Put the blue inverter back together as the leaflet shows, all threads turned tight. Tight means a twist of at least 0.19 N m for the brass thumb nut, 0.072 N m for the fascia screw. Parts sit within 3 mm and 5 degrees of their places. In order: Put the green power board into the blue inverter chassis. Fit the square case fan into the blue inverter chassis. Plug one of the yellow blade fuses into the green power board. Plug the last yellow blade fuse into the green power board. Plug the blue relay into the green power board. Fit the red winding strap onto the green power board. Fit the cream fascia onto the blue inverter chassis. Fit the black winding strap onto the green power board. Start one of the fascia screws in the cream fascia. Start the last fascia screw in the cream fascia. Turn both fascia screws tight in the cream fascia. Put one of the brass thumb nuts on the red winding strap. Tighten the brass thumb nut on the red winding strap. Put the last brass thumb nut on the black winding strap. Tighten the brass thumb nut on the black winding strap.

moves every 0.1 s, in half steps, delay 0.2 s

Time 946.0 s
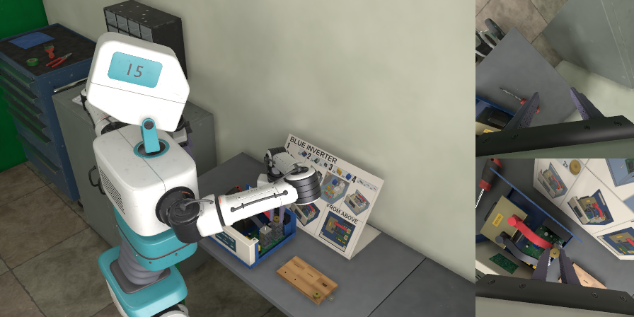C534 R524787579500600500591500459023e535694509 L445771661520594527484476596080e359707663

R500500500498618500500
R502500500500618500500
R502500500500616498500e496486506
R502500500500616498500
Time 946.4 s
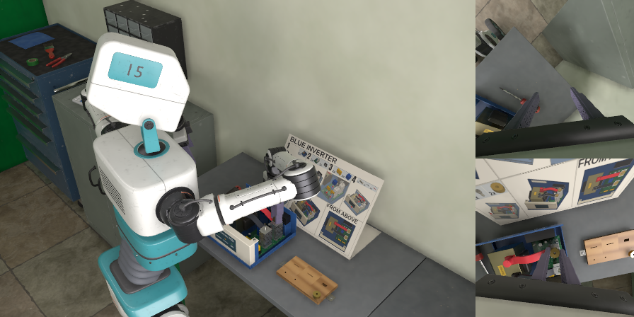C534 R524787579500600500525500403023e534691511 L445771661520594527484476596080e359707663

R500500500500618500500e493482510
R500500500500618500500
R500500500498608500510
R500500498498568500508
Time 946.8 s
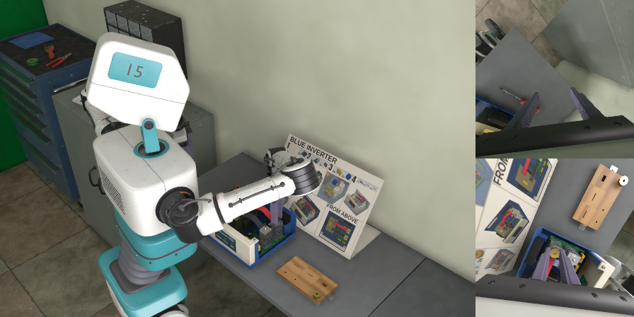C534 R524787579500600500440500420023e533688512 L445770661520594527484476596080e359707663

R500500498500526500500
hold
hold
hold
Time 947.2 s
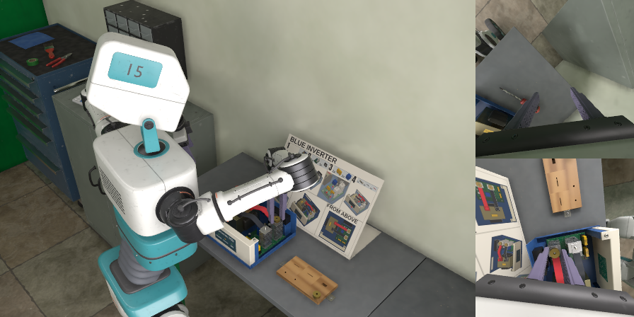C534 R524787579500600500408500462031e532686513 L445771661520594527484476596080e359707663

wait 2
R500500500500450500500
R500500500500400500500
R500502500500384500500
R500500502500384500500e504512494
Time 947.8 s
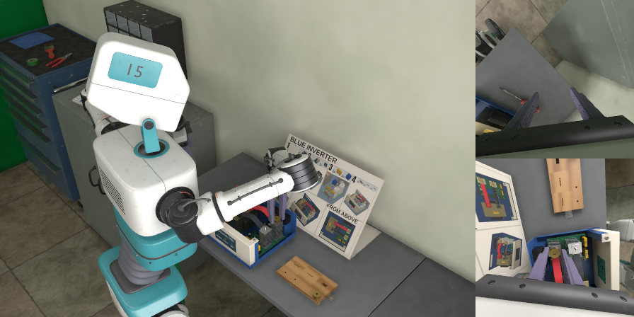C534 R524787579500600500415500448031e533686512 L445771661520594527484476596080e359707663

R500500500500382500500
R500500500500382500500
R500500500500382500500
R500500500500384500500e502508496
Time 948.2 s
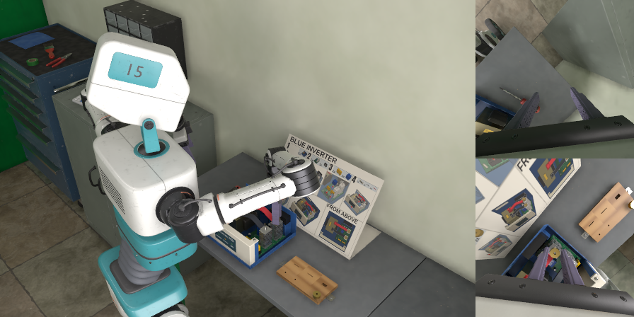C534 R524787579500600500487500401031e534690511 L445771661520594527484476596080e359707663

R500500500500384500500
R500498500500382500500
R500500500500382500500
R500502500500384502500e502508496
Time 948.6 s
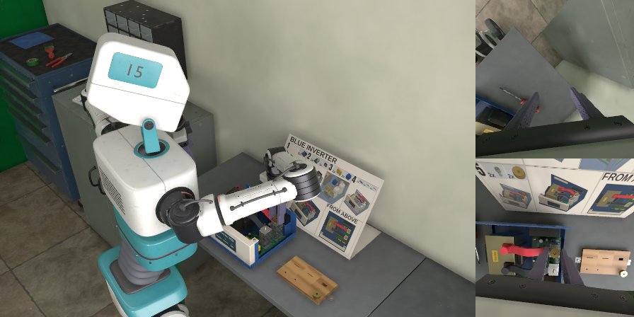C534 R524787579500600500569500428031e535692510 L445771661520594527484476596080e359707663

R500500500500384502500
R502500500500382500500
R500500500500382500500
R500500500500384500500e502506496
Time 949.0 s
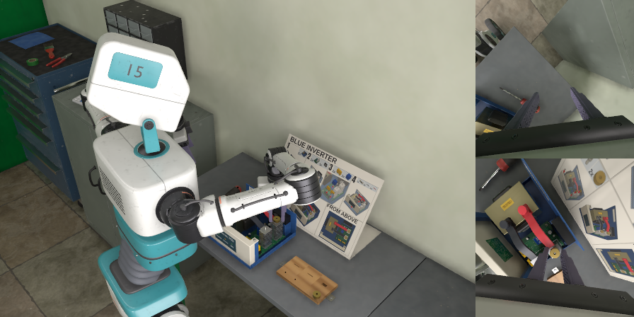C534 R524787579500600500600500509031e535695509 L445770661520594527484476596080e359707663

R500500500500384500500
R500500500500382500500
R500500500500382500500
R500500500500382500500e500502500
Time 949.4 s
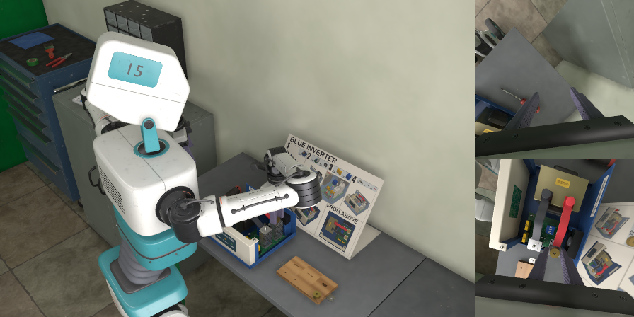C534 R524787579500600500555500584031e536697509 L445770661520594527484476596080e359706663

R500500500500382500500
R500498500500384500500
R500500500498384500500
R500500500498390500469
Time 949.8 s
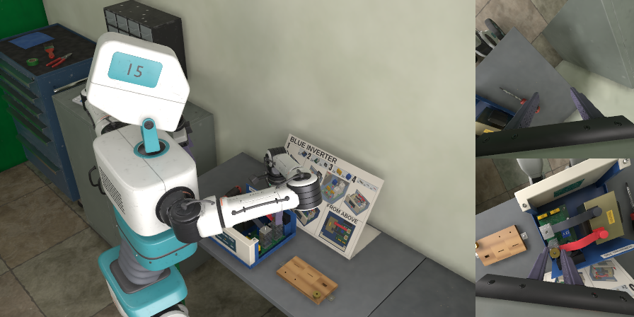C534 R524787579500600500458500591031e536699508 L445771661520594527484476596080e359707663

R500500500500432500500
R500500500500478500500
hold
R500500500500508500500
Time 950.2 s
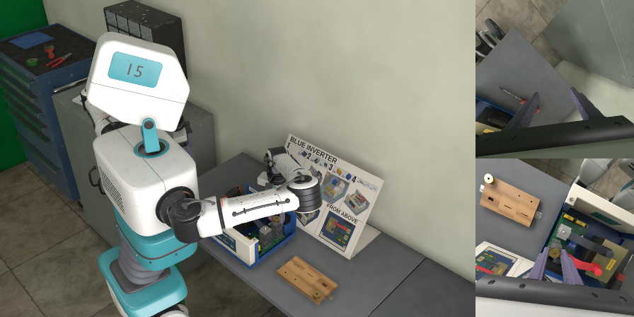C534 R524787579500600500413500549027e536700508 L445771661520594527484476596080e359707663

R500500500500550500500e498488504
R500500500500594500500
R500500500500614500500
R500500500500618500500
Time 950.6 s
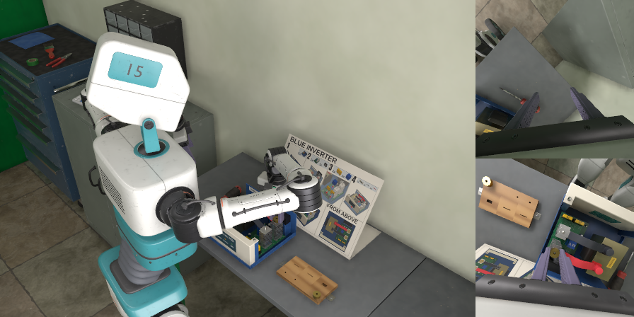C534 R524787579500600500421500561023e536699508 L445771661520594527484476596080e359707663

R500500500500618500500
R500500500500616500500e498488506
R500500500500616500500
R500500500500618500500
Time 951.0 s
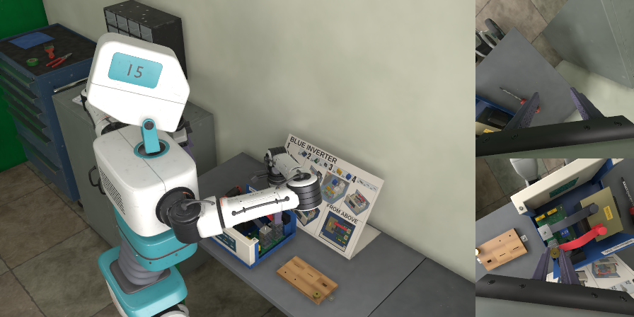C534 R524787579500600500497500600023e536698508 L445770661520594527484476596080e359707663

R500500500500618500500
R500500500500616500500
R500500500500616500500
R500500500500618500500e498488504
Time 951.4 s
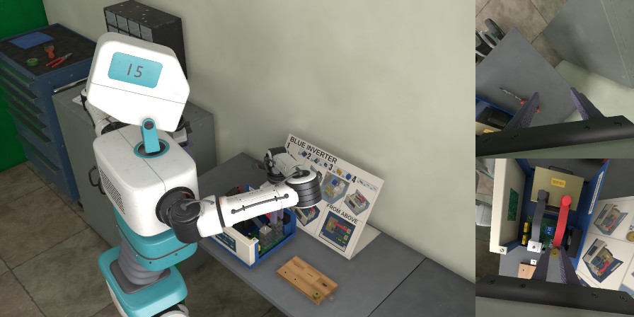C534 R524787579500600500576500564023e536696509 L445771661520594527484476596080e359707663

R500500500500618500500
R500500500500618500500
R500500500498618500500e495488508
R500500500498616500500
